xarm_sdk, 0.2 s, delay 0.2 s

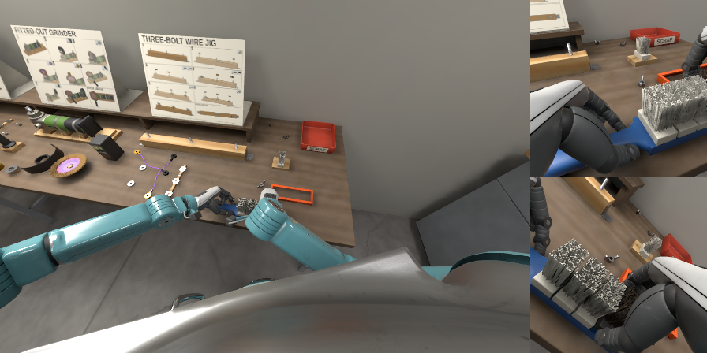R 354 -79 38, 0 0 -100, 92 -40 0, 43, tips 16 18 124, 21 76 125, 3 77 125. L 408 39 13, -24 -57 -79, -92 39 -1, 11, tips 17 -27 124, 16 -63 125, 7 -45 62. Base. Head -13 54. Camera 112 -16 584, 57 -13 -81, -23 -97 0
right.set_servo_cartesian([354.1, -79.1, 38.1, 179.8, -0.1, 66.5])
right.set_gripper_position(383)
right.move_thumb(15.9, 18.2, 124.5)
right.move_index(20.7, 76.4, 125.2)
right.move_middle(3.5, 76.7, 125.1)
left.set_servo_cartesian([407.6, 39.2, 13.0, -179.4, -38.0, -113.6])
left.set_gripper_position(101)
left.move_thumb(17.3, -27.4, 124.0)
left.move_index(16.1, -62.8, 124.8)
left.move_middle(6.7, -44.9, 62.4)
base.move(0.0, 0.0, 0.0)
head.move(-13.1, 54.4)

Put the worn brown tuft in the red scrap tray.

right.set_servo_cartesian([355.3, -79.3, 46.7, 179.9, 0.0, 66.5])
right.set_gripper_position(251)
right.move_thumb(19.7, 61.0, 108.3)
right.move_index(20.3, 46.5, 116.2)
right.move_middle(4.1, 59.0, 120.3)
left.set_servo_cartesian([406.6, 40.4, 3.7, -180.0, -37.5, -113.1])
left.set_gripper_position(0)
left.move_thumb(19.6, -67.1, 105.3)
left.move_index(23.1, -24.7, 103.7)
left.move_middle(6.7, -44.9, 62.3)
base.move(-0.1, 0.0, 0.0)
